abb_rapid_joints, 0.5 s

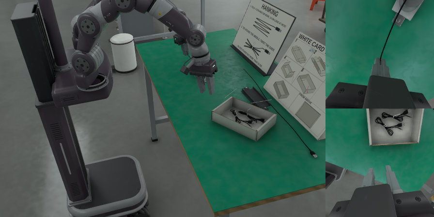R joints 26 20 25 82 1 43 -66, 485 -389 189, 16 -7 -98, 62 -76 16, 30. L joints 6 50 21 62 0 39 -79, 598 245 54, 15 2 -99, -95 -29 -15, 2. Torso joints 687. Base. Camera 100 -1382 838, 17 81 -56, 97 -25 -7
T_ROB_R: MoveAbsJ [25.5,19.9,25.3,81.8,0.8,42.7,-65.7], vmax, fine, tool0;
T_ROB_R: g_MoveTo 30.0;
T_ROB_L: MoveAbsJ [5.9,49.7,20.5,62.2,-0.3,38.9,-78.8], vmax, fine, tool0;
T_ROB_L: g_MoveTo 1.9;
Set_torso [686.6];
Set_base [0.0,0.0,0.0];

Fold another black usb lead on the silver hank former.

T_ROB_R: MoveAbsJ [25.5,20.1,25.3,81.7,0.8,42.7,-65.6], vmax, fine, tool0;
T_ROB_L: MoveAbsJ [-3.7,33.8,29.9,82.0,-0.7,33.8,-17.5], vmax, fine, tool0;
T_ROB_L: g_MoveTo 0.0;
